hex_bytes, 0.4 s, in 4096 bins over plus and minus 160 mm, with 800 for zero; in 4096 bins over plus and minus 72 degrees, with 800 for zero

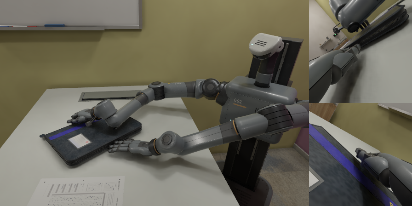R -345 605 863, -25 96 16, -80 -30 53, 0, tips 67 95 79, 27 82 105, 6 85 111, -16 79 105. L -82 633 675, -34 94 10, 90 35 -26, 29, tips 58 -103 74, 33 -144 96, 6 -153 102, -22 -144 97. Camera 1349, 1 47 88, 100 -2 0

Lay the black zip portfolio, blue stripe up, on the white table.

7F285D70A800800800FFF8008008008008008008008008008008008008157AA719800800800A518008008008038007F48008047F4800800800
